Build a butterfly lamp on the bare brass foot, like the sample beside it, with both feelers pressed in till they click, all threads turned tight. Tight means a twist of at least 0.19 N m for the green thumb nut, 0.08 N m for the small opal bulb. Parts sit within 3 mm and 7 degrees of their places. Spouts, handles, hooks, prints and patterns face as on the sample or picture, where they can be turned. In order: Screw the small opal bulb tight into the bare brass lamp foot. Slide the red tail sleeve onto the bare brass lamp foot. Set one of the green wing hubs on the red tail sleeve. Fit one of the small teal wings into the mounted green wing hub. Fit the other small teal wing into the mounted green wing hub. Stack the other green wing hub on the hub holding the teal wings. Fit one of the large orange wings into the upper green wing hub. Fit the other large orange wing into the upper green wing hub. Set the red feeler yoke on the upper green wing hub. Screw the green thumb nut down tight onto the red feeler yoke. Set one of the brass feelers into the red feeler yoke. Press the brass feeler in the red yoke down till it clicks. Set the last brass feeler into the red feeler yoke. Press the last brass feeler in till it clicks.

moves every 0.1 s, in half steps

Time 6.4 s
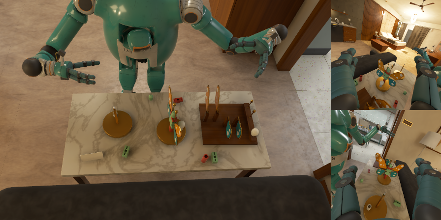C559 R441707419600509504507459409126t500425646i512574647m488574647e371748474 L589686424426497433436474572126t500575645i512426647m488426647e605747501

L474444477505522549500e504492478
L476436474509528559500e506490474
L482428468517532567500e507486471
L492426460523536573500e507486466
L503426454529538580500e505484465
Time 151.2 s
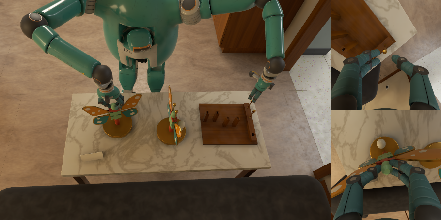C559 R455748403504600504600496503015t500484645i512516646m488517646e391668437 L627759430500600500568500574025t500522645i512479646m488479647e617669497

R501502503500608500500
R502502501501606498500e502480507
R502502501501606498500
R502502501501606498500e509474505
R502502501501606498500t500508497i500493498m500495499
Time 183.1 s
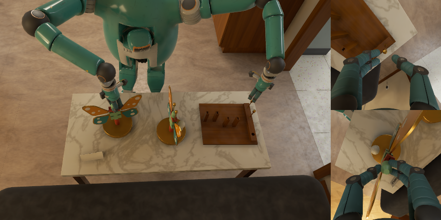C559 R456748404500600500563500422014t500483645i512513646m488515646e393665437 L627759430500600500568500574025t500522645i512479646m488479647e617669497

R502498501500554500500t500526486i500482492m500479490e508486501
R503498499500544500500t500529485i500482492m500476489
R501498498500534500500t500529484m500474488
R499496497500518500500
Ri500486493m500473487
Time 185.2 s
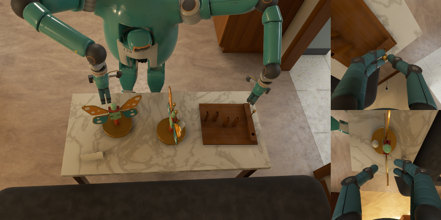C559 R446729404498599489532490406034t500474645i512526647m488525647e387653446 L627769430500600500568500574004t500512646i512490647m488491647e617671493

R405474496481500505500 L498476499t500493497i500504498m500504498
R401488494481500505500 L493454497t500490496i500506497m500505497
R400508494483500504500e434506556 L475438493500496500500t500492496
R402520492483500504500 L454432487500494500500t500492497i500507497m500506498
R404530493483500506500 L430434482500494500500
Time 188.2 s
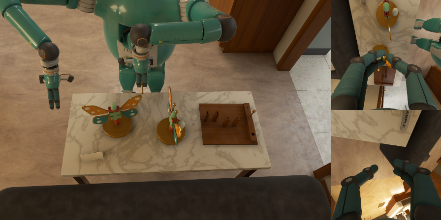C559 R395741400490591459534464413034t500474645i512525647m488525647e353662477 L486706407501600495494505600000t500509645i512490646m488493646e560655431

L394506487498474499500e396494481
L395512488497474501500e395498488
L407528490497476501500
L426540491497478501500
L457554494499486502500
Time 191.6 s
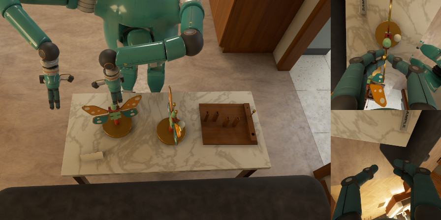C559 R395741400490591459534464413034t500474645i512525647m488525647e353662476 L461734405501600495470505595004t500511645i512489647m488492646e532667423

Lt500508500i500492500m500489500
Lt500516501i500482500m500479500
Lt500516500i500478499m500475499
Lt500512500i500487500m500485500
Li500496500m500496500
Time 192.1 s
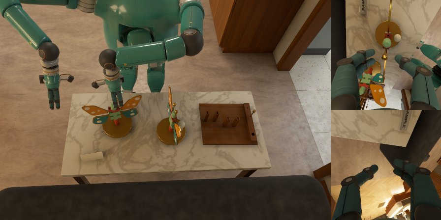C559 R395741400490591459534464413034t500474645i512525647m488525647e353662476 L461734405501600495470505595044t500529645i512468646m488468646e532667423

Li500502500
hold
hold
Lm500501500
hold
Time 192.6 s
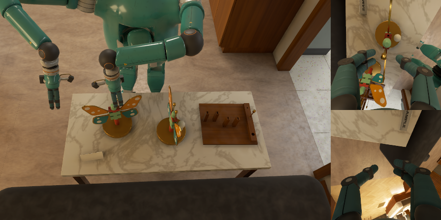C559 R395741400490591459534464413034t500474645i512525647m488525647e353662476 L461734405501600495470505595044t500531645i512470646m488470646e532667423

hold
L501506498502500501500
L500518496504500500500
L500528496506500500500
L500532494508500501500
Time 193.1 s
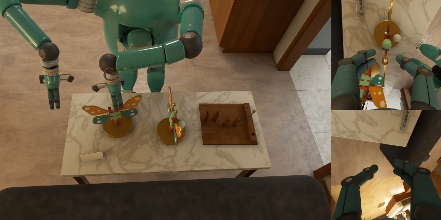C559 R395741400490591459534464413034t500474645i512525647m488525647e353662476 L461738404501600498470502595044t500531645i512470646m488470646e532669423

L502536494
L501546498502500501500
L499556502
L499560502e495528496
L500554500e494524498
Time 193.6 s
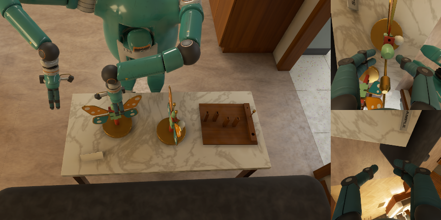C559 R395741400490591459534464413034t500474645i512525647m488525647e353662476 L461750404501600500470500596044t500531645i512470646m488470646e531677421

L501540498e496518499
L500530500
L500524500
L502526501
L502534501
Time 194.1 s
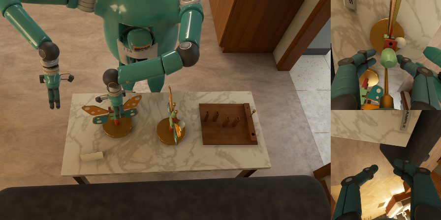C559 R395740401490591459534464413034t500474645i512525647m488525647e354662476 L460756403500600499470501595044t500531645i512470646m488470646e531680421

L502536501
L504536501
L504528501
L504510501
L504494501
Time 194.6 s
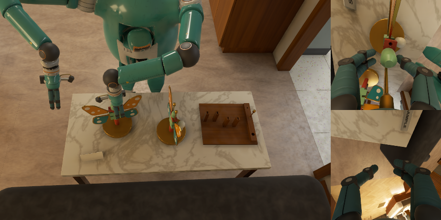C559 R395741400490591459534465413034t500474645i512525647m488525647e354662476 L461756403500600500470500595044t500531645i512470646m488470646e531680421

L502480501
L500472500
L499478502
L502490501
hold
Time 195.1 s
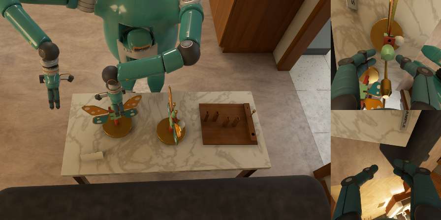C559 R395740400490591459534464413034t500474645i512525647m488525647e353662477 L461752404501600500470500595044t500531645i512470646m488470646e531678421

hold
hold
hold
L500474500
L500442500
L502414501e505450510
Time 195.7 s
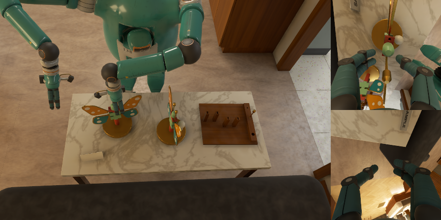C559 R395740400490591459534464413034t500474645i512525647m488525647e354662477 L461748403501600500470500595044t500531645i512470646m488470646e532675422

L509404504502496501500t500496500i500504500m500504500e510444512
L539414509502488501500t500495500i500505500m500505500
L574438513501482498500t500495500
L599462515501478498500t500495500i500505500m500505500
L607476517500478500500t500495500i500504500m500504500
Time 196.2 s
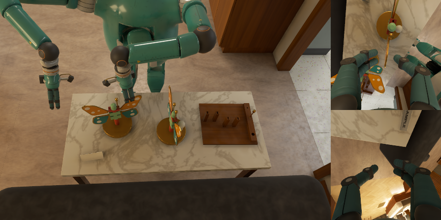C559 R395741400490591459534464413034t500474645i512525647m488525647e354662477 L472727405501600500461500592035t500526645i512474646m488474646e546663425

L609486518500478500500t500499500i500501500m500501500e605482527
L609490518501480498500t500496499i500503499m500503499e602484535
L609494516503480499500t500499500i500502500m500502500e599494538
L610500514503478499500t500498500e599498544
L612504511500478500500t500495499i500503500m500503500e594502551
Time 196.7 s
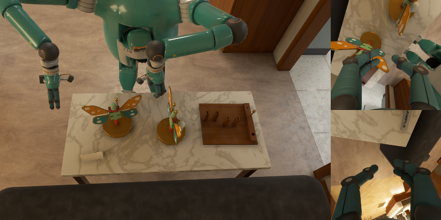C559 R395741400490591459534464413034t500474645i512525647m488525647e353662476 L504724410500600500442500581026t500522645i512478646m488479646e574660434

L610504510500480500500t500501500i500499500m500499500e589504558
L610510508501480498500i500500501m500500501e584510560
L609514506501480498500t500503501e576512564
L610518504501482498500e571516566
L610516504500482500500e565512572
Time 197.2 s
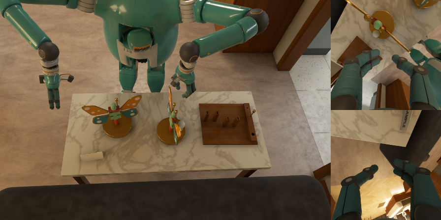C559 R395740400490590459534464413034t500474645i512525647m488525647e353662477 L534726412500600500428500569026t500522645i512479647m488479647e597662452

L610522504503480499500
L608520503501480498500
L608522503501482498500
L608522503500482500500
L610522504500482500500
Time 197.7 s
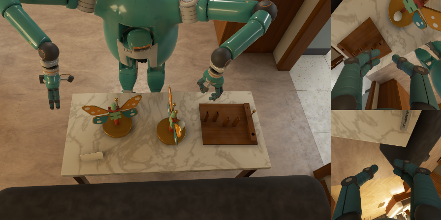C559 R395740400490591459534464413034t500474645i512525647m488525647e354662477 L560731413500600501418500557026t500522646i512479647m488479647e610667470

L610522504500482500500
L608522503499482497500
L608524503499482497500
L608526503500484500500
L606526502500484500500
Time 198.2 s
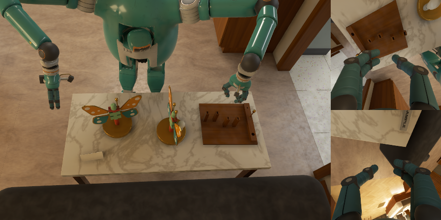C559 R395741400490591459534464413034t500474645i512525647m488525647e354662477 L593738414500600501409500541026t500522646i512479647m488479647e615669484

L606528502501484498500
L606532502501482498500
L602540503498484499500
L595550504498484499500
L570560503501488498500
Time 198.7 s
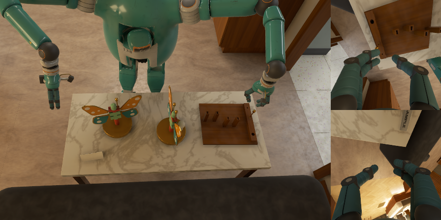C559 R395741400490591459534464413034t500474645i512525647m488525647e354662477 L618747414500600500404500528026t500522646i512479647m488479647e616671486

L542564501501492498500
L519548501
L504526500498498499500
L500512500
L499506502
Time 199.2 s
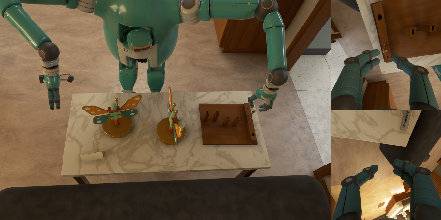C559 R395740400490591459534464413034t500474645i512525647m488525647e354662477 L626759414500600500403500522026t500522646i512479647m488479647e616673483

hold
hold
hold
L498518499t500495500i500506500m500506500
L499534497
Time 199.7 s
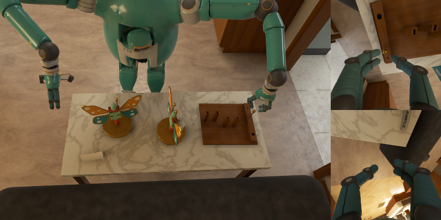C559 R395740400490591459534464413034t500474645i512525647m488525647e354662476 L626762415501600500403500522021t500520646i512481647m488482647e616673483

L501540498501500503500t500495500
L501534498t500497499i500504499m500504499
L500524500500500500500t500497500i500504500m500504500
L498512499t500495500i500506500m500506500
Li500505500m500505500
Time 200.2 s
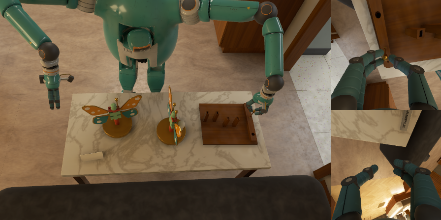C559 R395740400490591459534464413034t500474645i512525647m488525647e354662476 L626768414500600501403500522010t500515645i512488647m488488647e616676480

Lt500495500i500506499m500506499
Lt500495500i500506499m500506499
Lt500499499i500501499m500501499
Lt500496498i500502499m500503499
L500496500t500493496i500504498m500506497
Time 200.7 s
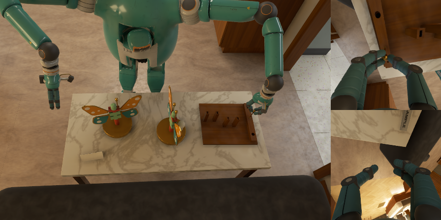C559 R395741400490591459534464413034t500474645i512525647m488525647e354662476 L626768414500600501403500522003t500512645i512492646m488491647e616676480

L500476500t500491496i500506498m500507497
L496452500t500492497
L474432496500504500500m500507497
L449424493500506500500
L429428490500508500500
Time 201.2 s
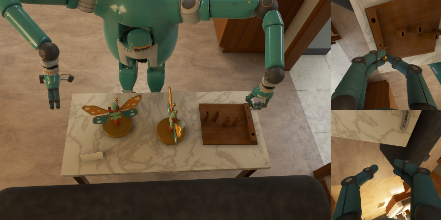C559 R395740400490591459534464413034t500474645i512525647m488525647e354662477 L619753413500600500403500525001t500510645i512493646m488492646e616672484

L414434489500508500500
L406440488500508500500
L404444489500510500500
L401450490500510500500
L397456490500512500500
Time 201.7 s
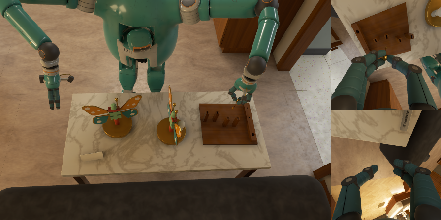C559 R395741400490591459534464413034t500474645i512525647m488525647e354662476 L593738411501600500406501534001t500510645i512493646m488492646e615670482

L397460490500512500500
L395462490502512501500e484488453
L394466491502512501500
L391466493500514500500
L393474495500516500500
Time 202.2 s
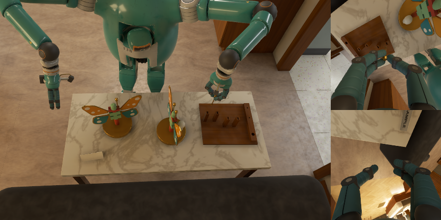C559 R395741400490591459534465413034t500474645i512525647m488525647e354661476 L564728409501600500411501545001t500510645i512493646m488492646e610668469

L391470493500516500500
L391470493500516500500
L391472494500516500500e449482431
L393472495500516500500
L391472494500518500500
